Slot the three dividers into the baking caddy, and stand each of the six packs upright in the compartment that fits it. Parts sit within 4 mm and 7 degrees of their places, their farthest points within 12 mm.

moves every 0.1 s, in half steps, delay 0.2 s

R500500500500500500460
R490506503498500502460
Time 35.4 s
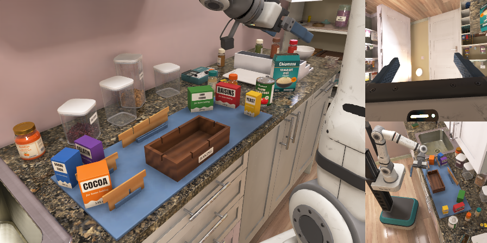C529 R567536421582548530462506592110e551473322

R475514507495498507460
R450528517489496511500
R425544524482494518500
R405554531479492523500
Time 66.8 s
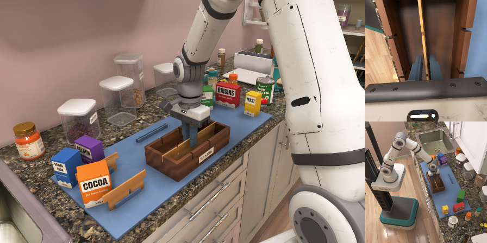C529 R504613418500600499425501566014e532487360

R474460471
R455458448500500500504
R441458433
R436460426
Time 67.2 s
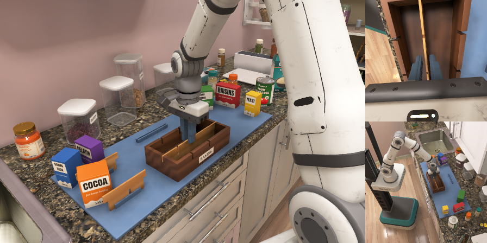C529 R502609415500600499425500567014e532485356

R433464424
R431466424
R431468422
R433472422
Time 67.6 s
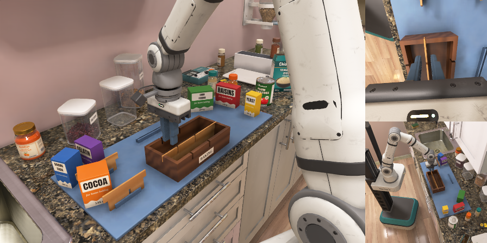C529 R488600401500600500425500567018e531480344

R436482426
R441496435
R462512459498502500500
R481522480
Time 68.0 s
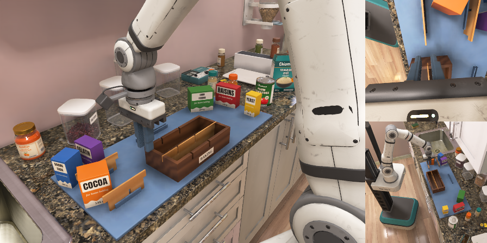C529 R475594385500600500425500566018e529478336

R495516495
hold
hold
hold
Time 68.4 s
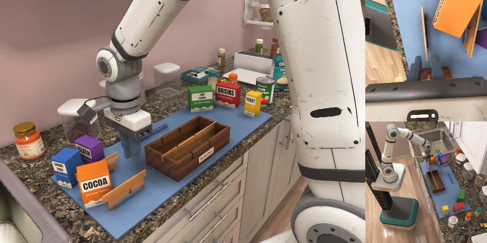C529 R469597379501600499426501567018e526479335

R500518500
R500536500
R500560500
R500572500
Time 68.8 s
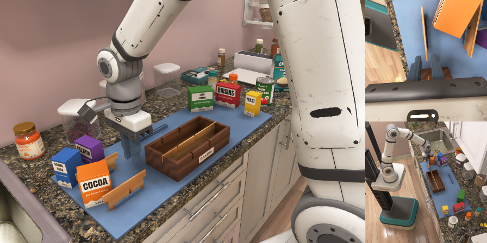C529 R469599379500600499426501567018e525480336

R502564500
R500544500502498500482
R500524500
R500510498500500500500
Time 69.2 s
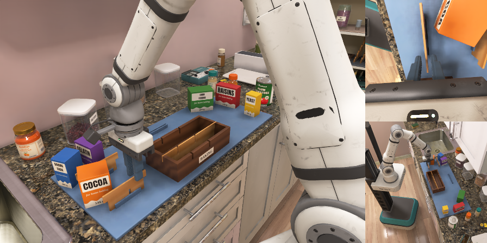C529 R469612379501600499426501567018e519483341

hold
hold
hold
hold
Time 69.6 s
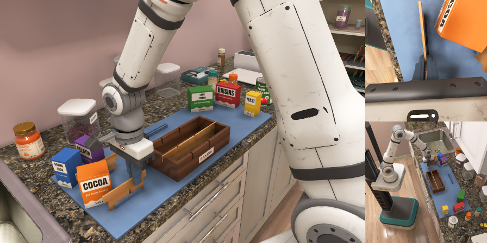C529 R469615379501600500426501567003e517485343

R502482500
R502460500
R502428500
R502402500500502500500
R509388507502510500500
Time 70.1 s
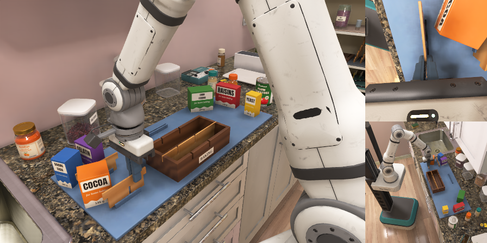C529 R469611379501600500426501567003e519483341

R520392517504520499500
R537414535506538499500
R553440549508554501500
R562470558510564501500
